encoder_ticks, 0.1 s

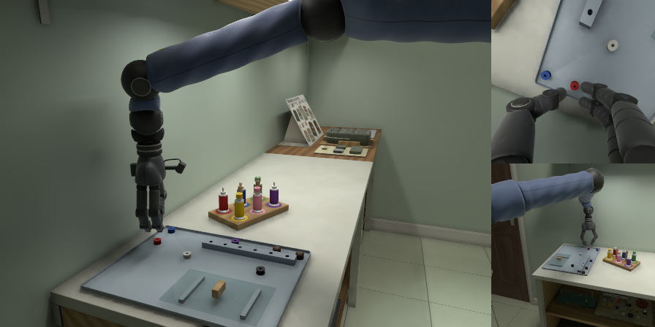R joints 99 35 -122 66 -69 16 13, 945 -421 68, 0 -2 -100, -33 94 -2, 22, tips 0 -23 177, 15 22 178, -15 21 178. Torso joints 703. Base. Camera 408 299 450, 36 -90 -26, -93 -37 -1
3178,2443,659,2797,1265,2234,2194,22,0,-23,177,15,22,178,-15,21,178,703,0,0,2048

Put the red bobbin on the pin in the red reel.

3160,2441,661,2790,1278,2226,2194,22,0,-23,177,15,22,178,-15,21,178,702,0,0,2048
